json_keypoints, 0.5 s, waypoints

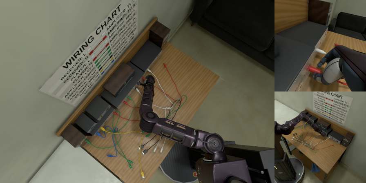R 303 -635 46, 34 -36 -87, -72 -69 0, 9, tips 12 25 104, 12 56 106, 6 38 53, -9 36 47, -18 35 43. Base. Camera 409 -253 1240, -3 -24 -97, -99 14 0
{"arm": {"points": [261.3, -592.0, 149.9, 313.0, -625.5, 45.9, 292.1, -645.3, 45.9], "thumb": [11.7, 25.2, 103.8], "index": [12.4, 55.6, 106.0], "middle": [5.7, 37.7, 53.4], "ring": [-8.5, 35.5, 47.3], "little": [-18.3, 35.2, 42.9]}, "base": [0.0, 0.0, 0.000]}

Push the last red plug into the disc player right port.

{"arm": {"points": [242.7, -574.8, 186.7, 296.8, -605.5, 82.7, 273.3, -629.0, 82.7], "thumb": [12.2, 20.6, 103.8], "index": [12.4, 57.6, 105.0], "middle": [5.7, 36.7, 60.7], "ring": [-8.4, 34.3, 54.0], "little": [-17.3, 32.1, 48.7]}, "base": [0.1, 0.0, 0.000]}
